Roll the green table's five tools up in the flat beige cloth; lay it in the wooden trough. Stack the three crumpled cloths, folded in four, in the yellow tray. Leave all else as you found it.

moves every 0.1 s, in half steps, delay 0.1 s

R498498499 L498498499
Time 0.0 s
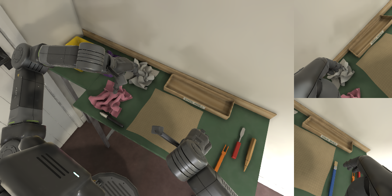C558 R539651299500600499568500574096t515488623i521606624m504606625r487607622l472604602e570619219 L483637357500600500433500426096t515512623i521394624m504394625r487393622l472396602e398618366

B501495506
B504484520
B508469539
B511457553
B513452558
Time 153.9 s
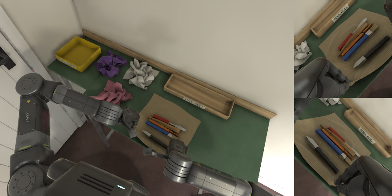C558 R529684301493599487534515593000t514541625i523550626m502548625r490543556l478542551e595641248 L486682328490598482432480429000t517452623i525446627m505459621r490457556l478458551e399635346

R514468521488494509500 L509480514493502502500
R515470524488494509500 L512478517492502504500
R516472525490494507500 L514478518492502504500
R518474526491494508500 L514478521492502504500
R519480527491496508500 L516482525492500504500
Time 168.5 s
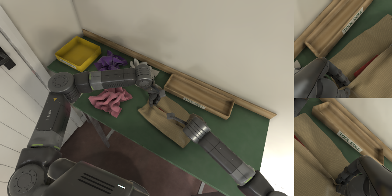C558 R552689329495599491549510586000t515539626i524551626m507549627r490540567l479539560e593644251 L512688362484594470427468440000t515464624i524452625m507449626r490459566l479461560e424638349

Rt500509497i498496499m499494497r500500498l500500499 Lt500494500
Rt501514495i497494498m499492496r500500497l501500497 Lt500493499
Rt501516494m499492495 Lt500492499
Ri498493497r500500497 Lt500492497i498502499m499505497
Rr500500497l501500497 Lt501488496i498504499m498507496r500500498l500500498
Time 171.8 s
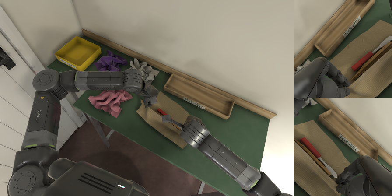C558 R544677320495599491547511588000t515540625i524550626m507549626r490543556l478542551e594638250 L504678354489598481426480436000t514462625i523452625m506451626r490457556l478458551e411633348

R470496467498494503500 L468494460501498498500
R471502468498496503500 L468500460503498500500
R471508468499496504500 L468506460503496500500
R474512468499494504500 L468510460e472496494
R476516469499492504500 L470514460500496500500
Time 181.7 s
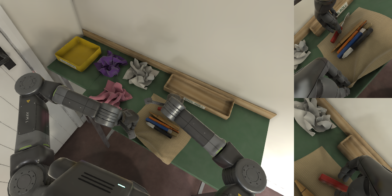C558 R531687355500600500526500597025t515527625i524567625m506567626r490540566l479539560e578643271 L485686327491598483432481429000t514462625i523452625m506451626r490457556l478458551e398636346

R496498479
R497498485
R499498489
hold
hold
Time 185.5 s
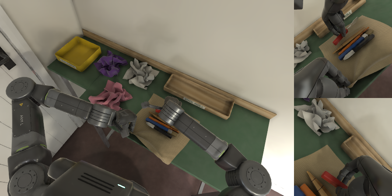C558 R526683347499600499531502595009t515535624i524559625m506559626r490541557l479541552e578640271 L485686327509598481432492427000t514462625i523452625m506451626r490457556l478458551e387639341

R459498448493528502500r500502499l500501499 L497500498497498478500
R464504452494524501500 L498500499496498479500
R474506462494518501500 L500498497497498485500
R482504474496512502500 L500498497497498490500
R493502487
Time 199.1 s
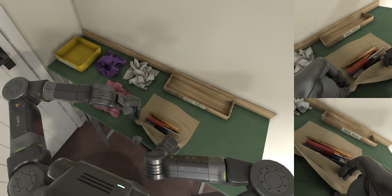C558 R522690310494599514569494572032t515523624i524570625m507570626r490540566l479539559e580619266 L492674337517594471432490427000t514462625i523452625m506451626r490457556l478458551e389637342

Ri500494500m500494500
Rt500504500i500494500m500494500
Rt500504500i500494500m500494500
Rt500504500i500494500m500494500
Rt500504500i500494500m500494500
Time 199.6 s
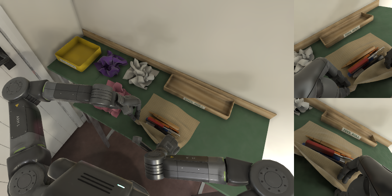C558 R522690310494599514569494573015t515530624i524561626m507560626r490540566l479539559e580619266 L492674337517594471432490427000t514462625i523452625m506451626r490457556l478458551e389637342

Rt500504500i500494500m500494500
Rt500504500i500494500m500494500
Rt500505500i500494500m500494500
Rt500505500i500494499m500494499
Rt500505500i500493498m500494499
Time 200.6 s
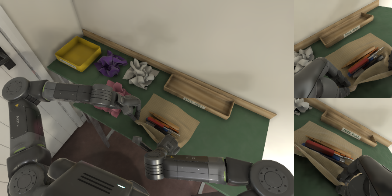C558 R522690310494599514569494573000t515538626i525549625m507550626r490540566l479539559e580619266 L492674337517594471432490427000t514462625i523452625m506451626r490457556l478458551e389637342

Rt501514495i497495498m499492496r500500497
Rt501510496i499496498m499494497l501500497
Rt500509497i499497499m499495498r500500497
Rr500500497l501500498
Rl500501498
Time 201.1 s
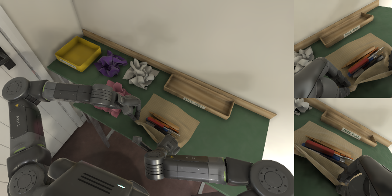C558 R522690310494599514569494572000t515538625i524549625m507549626r490540562l479539556e580619266 L492674337517594471432490427000t514462625i523452625m506451626r490457556l478458551e389637342

Rr500501498
hold
R501496498499498502500l500501499
R503492500496496505500r499501499
R504484501494492508500
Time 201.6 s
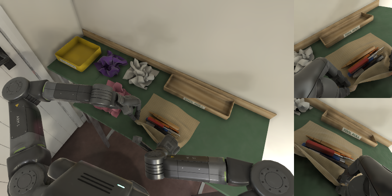C558 R522690310493599513568495573000t515538625i523549625m507548626r491541560l479540554e580619266 L492674337517594471432490427000t514462625i523452625m506451626r490457556l478458551e389637342

R508478503493488510500
R508476503493486510500
R508478503493486510500t501510497m499495497
R503482502494490508500i499497499r500501499
R502486501497492508500t501511497
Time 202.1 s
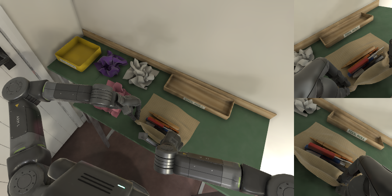C558 R523685311484599505560505580000t515538625i523549625m507548626r490541559l479541554e586618257 L492674337517594471432490427000t514462625i523452625m506451626r490457556l478458551e389637342

Ri499496499l500500499
R501496498
Rr500500499
Rt501511496
Rm499494497l500500499
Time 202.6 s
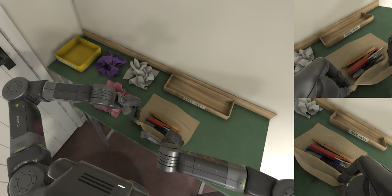C558 R523684311482598504558507581000t515538625i524549625m507549626r490542558l478541553e587618256 L492674337517594471432490427000t514462625i523452625m506451626r490457556l478458551e389637342

Rr500501499
R503494500t501512496
R509488502499496502500r500501499 L501498498500498500500
R516478505496492505500l501501499 L501500498500496503500
R526470509496488509500t501513496i499495498m498494497r500500499e520492457 L503500500499494504500
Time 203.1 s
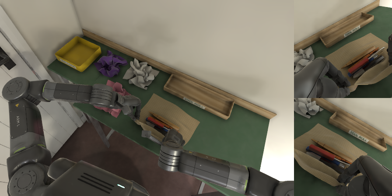C558 R524682312481598503556509583000t515538625i524549625m507549626r490543557l478541552e589617253 L492674337517594471433490426000t514462625i523452625m506451626r490457556l478458551e389637342

R531466516494486511500l500501499 L505500504499494504500
R533468520494486511500m499493497r500500499 L510502510498494506500
R531476526493488512500t501513496 L512504517497494510500
R530482533493488512500 L517502523494492511500
R530490536491488511500m499493496 L519504527493492512500e537488514
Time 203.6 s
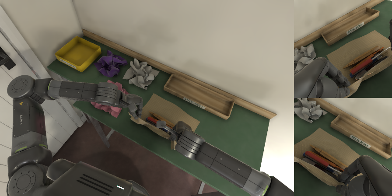C558 R532676318471596494545519588000t515539625i524549625m507549627r490543556l478542551e593618245 L495675341513594470439483423000t514462625i523452625m506451626r490457556l478458551e395636344

R528498536490490510500t501514496 L519506527490494513500
R526504538490492510500 L520508530490494513500
R524510538491492508500e493514522 L520512530489494511500
R524518538491494508500e492514524 L518518529489494511500
R522524534490494507500t500514495i497494498 L517522528490494510500
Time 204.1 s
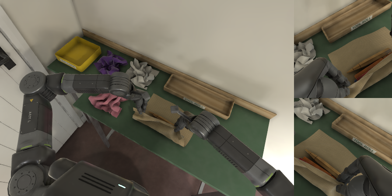C558 R538677327465592484536529589000t516539625i525550625m507549627r490543556l478542551e593621247 L499678348505592462445471422000t514462625i523452625m506451626r490457556l478458551e403635347

R519526532490496507500 L516522525490494510500
R517528528492498507500 L513526520491496508500
R513526523494498505500i498493498 L511522516492496507500
R511518516 L507516510495498504500
R506510509499500502500 L504508505496498502500
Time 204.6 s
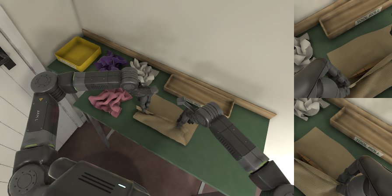C558 R542684334461589476532538587000t515540625i524550626m507549627r490543556l478542551e591626253 L502684353500589454450460423000t514462625i523452625m506451626r490457556l478458551e410637348

hold
Rt501514495
R500498497500500500500
L500498500
hold
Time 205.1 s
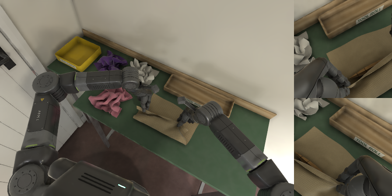C558 R542685335460588476532538587000t515540625i524550626m507549627r490543556l478542551e590627254 L503684354500588453451459423000t514462625i523452625m506451626r490457556l478458551e411637349

R500498497497500500500
R501500498495500504500 L501498498495500504500
R502500501491500506500 L500500500490500507500
R502502501484500508500 L502502501483500509500
R500500503479500511500 L502504504479500511500
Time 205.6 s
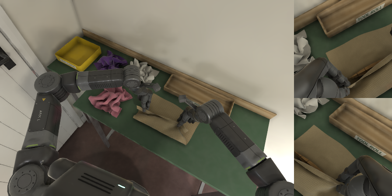C558 R543685335458586471531543585000t516540625i524550626m507549627r490543556l478542551e590628255 L503685354497586449452454425000t514462625i523452625m506451626r490457556l478458551e413638349

R500502503477500513500 L502504504477500513500
R502502504477500513500 L502504504477500513500
R503504502479500514500 L502504501480500513500
R502502501481500511500 L502504501481500511500
R500502500486500509500 L502502501486500509500
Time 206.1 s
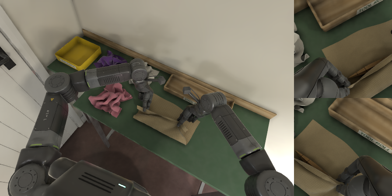C558 R543686336449574456525562574000t516540625i524550626m507549627r490543556l478542551e586631262 L503686355489574433458436436000t514462625i523452625m506451626r490457556l478458551e421639349

R500498500491500506500e488500516 L500500500491500506500
hold
hold
hold
L498498499500500500500
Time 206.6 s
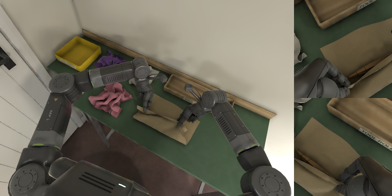C558 R543686336446569452523567571000t516540625i524550626m507549627r490543556l478542551e584631265 L503686355486569429461431440000t514462625i523452625m506451626r490457556l478458551e424640350

hold
Rt500511496i498495498m498494496l500499501 Lt502487496i499504499m500505497r500500501l500500501
Rt500503498i500502500m499502498r500498503 Lt501495498i500496500m500497498r500501502l501502504
Rt500494499i500510500m499510498r500499505l501497505 Lt501504499i500490501m500489499r500502506l501502506
Rt500492500m500512499r500498508l501498505 Lt501506499i501486501m500488499r500502509l501502507
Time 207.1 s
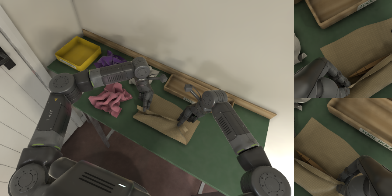C558 R543686336446569452523567571000t516540624i524553626m506552625r490541559l478540553e584631265 L503686355486569429461430440000t514461624i523449626m506448625r490458558l479460554e424640350

Rt499490501i500510500m500511500 Lt501508500i501485500m500489500
Rt499495501i500505500m500505501r500499505 Lt500505500i500493499m500495500l500501503
Rt500498500r500500502l500500502
hold
Rr500500501 Li500501500
Rl501500502
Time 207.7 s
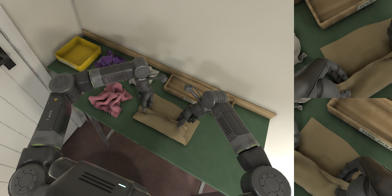C558 R543686336446569452523567571015t515532624i524562626m506562626r490540566l479539559e584631265 L503686355486569429461430440016t515468624i523438625m506438625r490460566l478461559e424640350

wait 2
R503496502 L503494502
R506492509 L506492509
R509488514 L508488516
R512484517502500497500 L510484520504500498500e518486499
R514478518509500494500 L511478519508500496500
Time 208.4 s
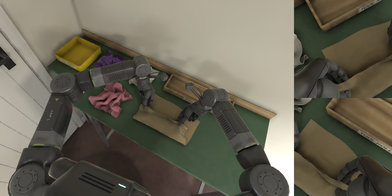C558 R544685338446569452523567571015t515532624i524562626m506562626r490540566l479539560e582631266 L504685357486569429461430440016t515469624i523438625m506438625r490460566l478461559e427638349

R512474514513500493500 L509476517513500493500
R510476510513500493500 L507476513514500491500
R508476509513500493500 L506474512514500491500
R507480508512500494500 L506480509512500494500
R505486504509500494500 L504486505508500496500
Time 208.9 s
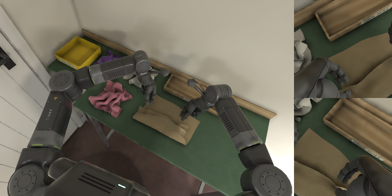C558 R547680342451577459526558577015t515532624i524562626m506562626r490540566l479539560e583627265 L507680362491577437456440433016t515469624i523438625m506438625r490460566l478461559e426635349

R503492500 L502492501504500498500
L500496500
hold
hold
hold
R504498498504500495500t500495500i500505500m500505500 L502496501507502498500t500505500i500494500m500495500
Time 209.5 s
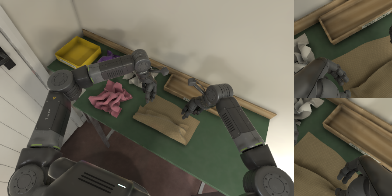C558 R548679343452579461527555579015t515532624i524562626m506562626r490540566l479539560e583627264 L507679363492579439456442431016t515469624i523438625m506438625r490460566l478461559e425635349

R508496499509502489500 L507496508514504495500
R514494498513504483500 L512494514520508493500
R517494498516504479500t500498500 L515496517526510492500
R520494497517504475500 L518496519530510490500
R520496497518504473500e507472480 L517498518531510489500
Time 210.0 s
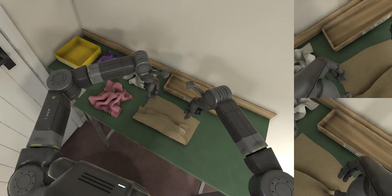C558 R552678343464589471537542583025t515527624i524567626m506567626r490540566l479539560e586624261 L511679367493589455448458426026t515473624i524432625m506433625r490460566l478461559e425634349

R515500497518504473500e506476482 L514502518530510490500e490494500
R514510495518506473500 L512508514530508493500
R510518493518506473500 L511516511532508494500
R509526492518508473500 L510524507532508494500
R506528492517506475500 L506528505529508495500
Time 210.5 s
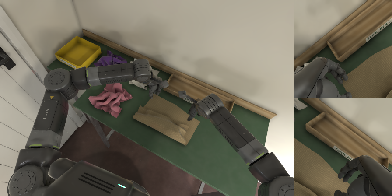C558 R556682343485598487548518586025t515527624i524567626m506567626r490540566l479539560e587619257 L514682372496598481440482422026t515473624i524432625m506433625r490460566l478461559e422634349

R503526492515506477500 L506524505526506495500
R502518494512504481500 L503518502521504496500
R501510496509502489500 L503510500514504498500
R500504497505502494500 L500504500508502499500
hold
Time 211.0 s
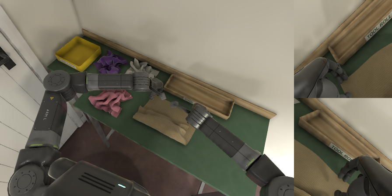C558 R558687343498600497552503585025t515527624i524567626m506567626r490540566l479539560e588620256 L515687374498600497437496423026t515473624i524432625m506433625r490460566l478461559e421636349

R500500497500500500500
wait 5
L498498499
hold
hold
R498500499 L498500499
R500504500 L498504499
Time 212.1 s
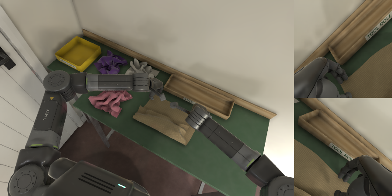C558 R558687342498600497552503585025t515527624i524567626m506567626r490540566l479539560e588620256 L515687374498600497437497423026t515473624i524432625m506433625r490460566l478461559e421636349

R500508500 L500508500
R500512500e498498503 L501510498
R498512499e496498505 L500512497
R498510499e497506508 L500512497
R500506497 L498508499
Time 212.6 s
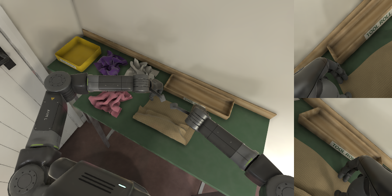C558 R558690343498600497552503585025t515527624i524567626m506567626r490540566l479539560e587620257 L515690374498600497437497423026t515473624i524432625m506433625r490460566l478461559e421638349

R501504498 L498504499
L498504499
Rm500501500
Ri500501500
hold
R500502497
Rt500505500i500496500m500495500 Lt500496500i500503500m500504500
hold
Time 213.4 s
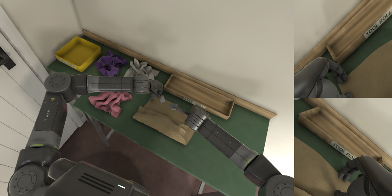C558 R558691343498600498552503585025t515527624i524566625m506567625r490540566l479539560e587621257 L515690374499600498437498423025t515473624i523433625m506433625r490460566l478461559e421638350

Rt500505500i500495500 Lt500496500i500503500m500504500
Rt500504500i500495500m500495500 Lt500497500i500503500m500504500
Rt500504500i500496500m500495500 Lt500497500i500503500m500504500
Rt500504500i500495500 Lt500497500m500504500
Rt500504500i500495500m500495500 Lt500497500i500503500m500504500
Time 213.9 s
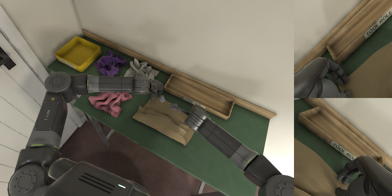C558 R558691343498600498552503585010t515534624i524559625m506559625r490540566l479539560e587621257 L515691374499600498437498423014t515468624i523438625m506440625r490460566l478461559e421638350

Rt500504500i500496500m500495500 Lt500497501i500503501m500504501
Rt500505500i500495500m500495500 Lt500497501m500504501
Rt500505500i500495500m500495500 Lt500496500i500503500m500504500
Rt500505500i500495500m500495500 Lt500494500i500505500m500506500
Rt500505500i500495500m500495500 Lt500493499
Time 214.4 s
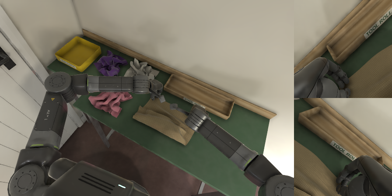C558 R558691343498600498552503585000t515540625i524552625m506552625r490540566l479539560e587621257 L515690374499600498437498423006t515464625i523442625m506445626r490460566l478461559e421638350

Rt500506500i500495499m500495500 Lt500493499i500504500m500503499
Lt500491499i500505500m500499499
Rt500505498i499497499m500498499 Li500505500
Rt500512496i498495498m499495498r500500498l500500499 Li500505499
Rt501517494i497493497m499493496r500500497l500500497 Li500502499m500501500
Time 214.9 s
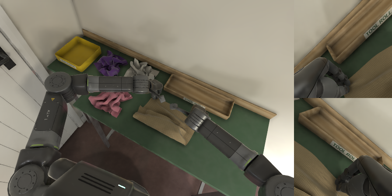C558 R558691343498600498552503585000t515541626i525549625m507548626r490540566l479539560e587621257 L515690374499600498437497423000t516457625i524448626m507446625r490460566l478461559e421638350

Ri497492497 Lt500494497i499504498m500504499l501500499
Rr500500497 Lt500490496i498505498m499505498r500500497l501500497
Rr500500497l501501497 Lt501488495i498507498m499506498
Li498506498r500500497
Rr500500497 Lr500500497l501499497
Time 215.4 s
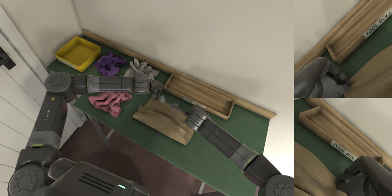C558 R558691343498600498552503585000t516542625i524548625m507547625r490540562l479540555e587621257 L515691374499600498437497423000t515454624i524450625m506448625r490460563l479461557e421638350

Rr500500497l500500498
Rl500500498 Lr500500497
Rr500501497l500500498 Lr500500497l500500498
Rl500501498 L497502498l500500498
R498498496 L497498498r500499497
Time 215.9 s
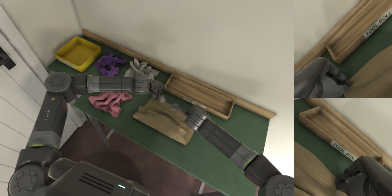C558 R558691343498600498552503585000t516542625i524548625m507547625r491540558l479540552e587621257 L515691374499600498437497423000t515454624i524450625m506448625r490460559l479460553e421638350

R498494496r499501499 L495494496l500499498
R498488493l500501499 L495486494
R496482492r499501499 L494480491r499499499
R493478492r500502499 L494476491l500499499
R493480492 L493480492m500504497r500499499
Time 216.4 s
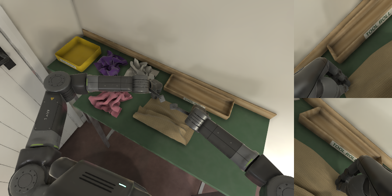C558 R557689342498600497552503585000t516542625i524548625m507547625r490542556l478542551e588620256 L514688373498600497437497423000t515454624i524450626m506448625r490459557l479459551e420637349

R496486495t499502499i499501500m499503500r500501500l500500501 L495484494r500498499e498486499
R498490496t499501499i499502500r500499504l501499504 L496490495
Rr500498506l501498506 L500492497
Rr500498507l501498506
Rt500504499i500501500m500500499r500499505l500499504
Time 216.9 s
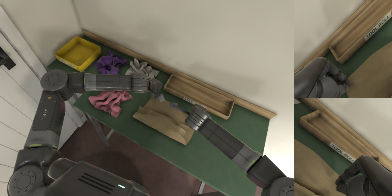C558 R557686341498600497552503585000t515541625i523549625m506550625r490541561l479540555e588619256 L514685372498600497437497423000t515454624i524449626m506448625r490457556l478459551e419635349

Lt501498499i499502499m500501500
Rt501505499m500499500l500500501 Lt500499499i500502499r500501502l500500502
Rt501505498 Lm500501500r500501503l501501503
Rt501504498i501501500 Lr500501503
Ri501502500 Lm500501500r500501502l501501502
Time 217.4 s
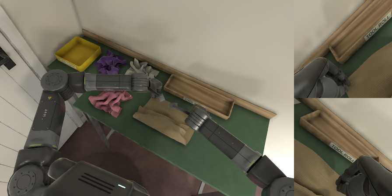C558 R557686341498600497552503585000t514541625i523548625m506550625r490541564l478539558e588619256 L514685372498600497437497423000t515455623i524449625m506448625r490458558l479459553e419635349

Li499501500r500501502
Ll500500501
Rt500505499
Li500502499m499500499
Lt500498499
Rt500504499
Rt500503499
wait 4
Lm501501500
hold
hold
Lm500501500
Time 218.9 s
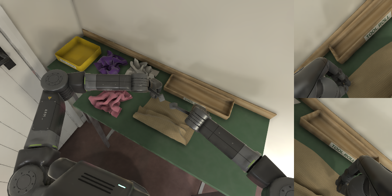C558 R557686341498600497552503585000t514540625i523548625m506550625r490541564l478539558e588619256 L514685372498600497437497423000t515455623i525449625m506447625r490459560l478460554e419635349

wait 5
R504500495501502498500 L500502497503496500500
R509504492502502497500t500499499i502507501m500505500r500500501 L499506494504490498500t500504500i500497500m500496500r500500501l500500501
R513508490505502496500t500488500i503516502m501514501l500500501 L500510493504488498500t500515501i502487502m500487501r500500502l500500502
R513506490505502496500t500481500i501523501m500521502r500500502 L501508496504488495500t500523501i501482501m500485500
R509502494t500482500i501520500m500518500 Lt500521500i500482500m500484500r500500502l500500502
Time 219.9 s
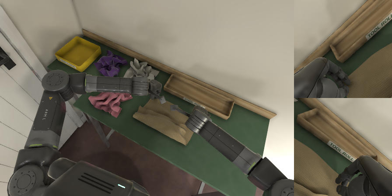C558 R559688340500600500554500584014t514531625i525560627m507562626r490541565l478539559e589620254 L514687372500600500442500418014t515467624i526439627m506437626r490459562l478460556e420636349

R502500497i499514499 Lt500512500r500500502
Ri499505499 Li498494499r500500502l500500502
Lr500500502
Rt501500500i499499499 L500498497
Lr500501501
Lr500501501l501501501
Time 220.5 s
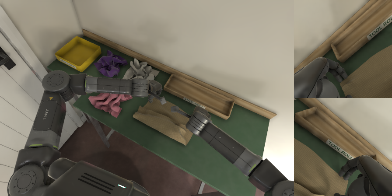C558 R560688340500600500554500584036t515521624i524572625m506572625r490541566l478539559e589620254 L514688372501600500443501418037t515479624i524427625m506427625r490460566l478460559e420636349

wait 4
R500500497 L498502499
R500506497 L498506499
R501510498 L498510499
R500512500 L498512499
R498510499 L500512497
